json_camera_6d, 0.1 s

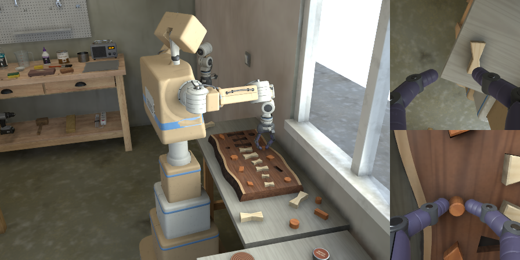R 361 89 1888, 1 89 46, -98 10 -18, 18, tips 0 -15 144, 0 19 146. L 70 -194 2231, 4 89 45, 62 33 -71, 40, tips 0 29 146, 0 -28 147. Base. Camera 996, -4 -89 -45
{"right": {"position": [0.361, 0.089, 1.888], "rotation": [0.205, 0.443, -0.872, -0.979, 0.103, -0.178], "gripper": 0.018, "thumb": [0.000, -0.015, 0.144], "index": [0.000, 0.019, 0.146]}, "left": {"position": [0.070, -0.194, 2.231], "rotation": [0.787, -0.301, 0.539, 0.616, 0.331, -0.715], "gripper": 0.040, "thumb": [0.000, 0.029, 0.146], "index": [0.000, -0.028, 0.147]}, "base": [0.000, 0.000, 0.000]}

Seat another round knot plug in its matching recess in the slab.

{"right": {"position": [0.357, 0.072, 1.880], "rotation": [0.206, 0.434, -0.877, -0.978, 0.119, -0.171], "gripper": 0.018, "thumb": [0.000, -0.015, 0.144], "index": [0.000, 0.019, 0.146]}, "left": {"position": [0.070, -0.194, 2.231], "rotation": [0.787, -0.302, 0.538, 0.616, 0.330, -0.715], "gripper": 0.040, "thumb": [0.000, 0.028, 0.146], "index": [0.000, -0.028, 0.147]}, "base": [0.000, 0.000, 0.000]}
